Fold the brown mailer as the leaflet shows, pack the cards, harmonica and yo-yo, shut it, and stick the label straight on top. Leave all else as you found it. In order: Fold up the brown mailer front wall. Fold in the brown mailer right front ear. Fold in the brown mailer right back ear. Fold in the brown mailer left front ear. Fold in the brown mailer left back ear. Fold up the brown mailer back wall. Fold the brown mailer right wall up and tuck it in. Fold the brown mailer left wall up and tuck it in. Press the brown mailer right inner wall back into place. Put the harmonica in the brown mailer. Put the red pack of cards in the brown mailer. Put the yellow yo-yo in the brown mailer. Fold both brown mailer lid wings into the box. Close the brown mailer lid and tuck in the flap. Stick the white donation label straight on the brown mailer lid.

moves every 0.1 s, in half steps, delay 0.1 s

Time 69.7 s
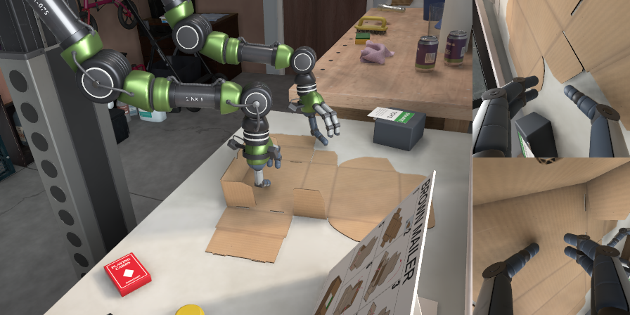C529 R513643481523585547537448577038t500473645i512528647m488528647e423567473 L558639521534564431472577558040t500529645i512472646m488472646e463568568

hold
hold
L499516494
L496526492500498500500
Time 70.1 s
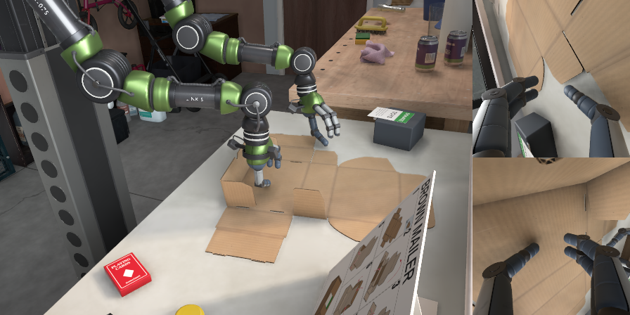C529 R513643481523585547537448577038t500473645i512528647m488528647e423567473 L558639520534564431472577558040t500529645i512472646m488472646e464568568

L493526482
L493514477
L493496477t500501500
L495486486
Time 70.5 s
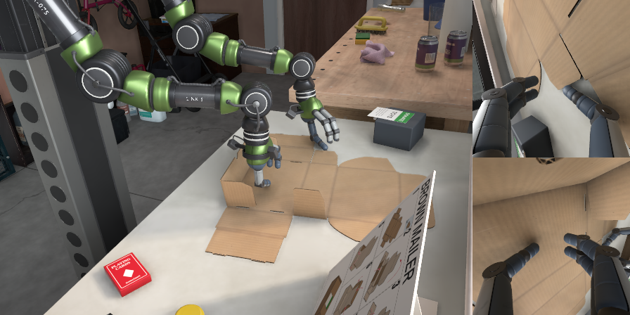C529 R513643481523585547537448577038t500472645i512528647m488528647e423567473 L558642518535564432472577557038t500528645i512472646m488472646e464568567

L500490500
L503498512
L505510514499500502500t500498500
L504516505
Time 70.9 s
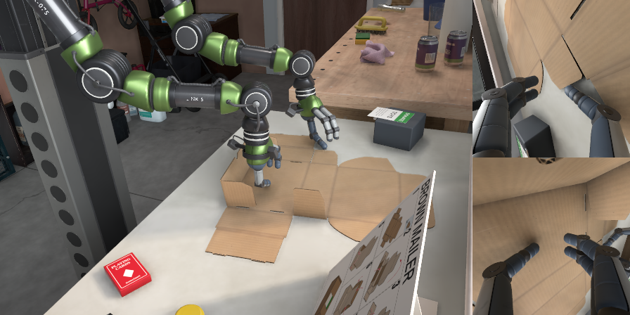C529 R513643481523585547537448577038t500473645i512528647m488528647e423567473 L558641519535564432472577558041t500530645i512472646m488472646e463568567

L500514490
L494506478
L495496481
L497486488
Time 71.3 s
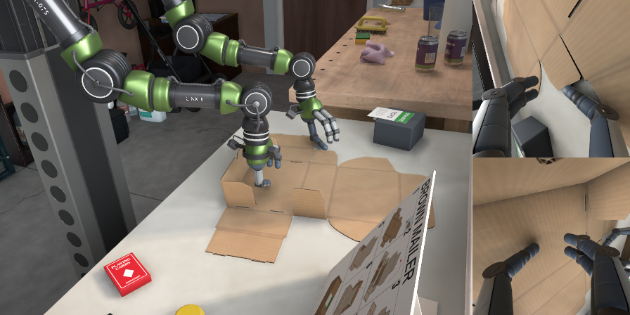C529 R513643481523585547537448577038t500473645i512528647m488528647e423567473 L558642518535564432472577557039t500529645i512472646m488472646e464568567

L496478492t500501500
L496472489
L494466485
L491460478t500499500
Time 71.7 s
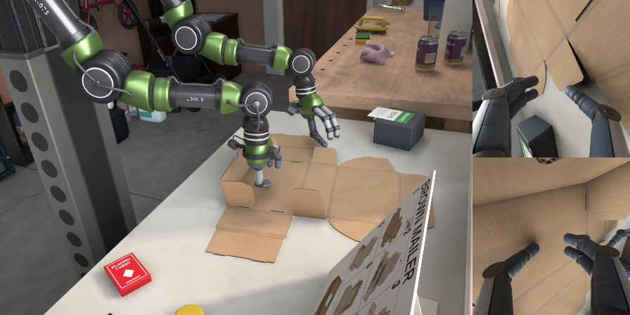C529 R513643481523586547537448577038t500473645i512528647m488528647e423567473 L557638517535564432472577558042t500531645i512472646m488472646e462569567

L489458472
L487456465t500498500
L484460455
L483464447t500498500
